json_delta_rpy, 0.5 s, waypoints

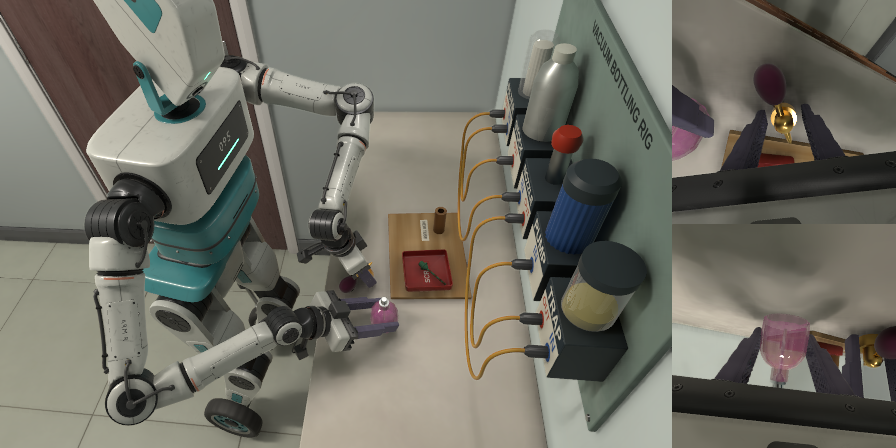R 504 -97 30, 67 57 -48, -65 76 0, 60. L 427 13 20, 21 27 -94, -69 73 6, 50. Base. Camera 641 -683 1012, -25 62 -74, 95 29 -8

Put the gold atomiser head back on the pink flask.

{"right": {"position": {"x": 0.0, "y": 0.1, "z": 0.0}, "rotation": {"roll": 0.1, "pitch": 0.0, "yaw": 0.0}, "grip": 0.36}, "left": {"position": {"x": 0.2, "y": -0.9, "z": 6.4}, "grip": 0.17}, "base": {"forward": -0.2, "left": 0.0, "turn_left": 0.0}}
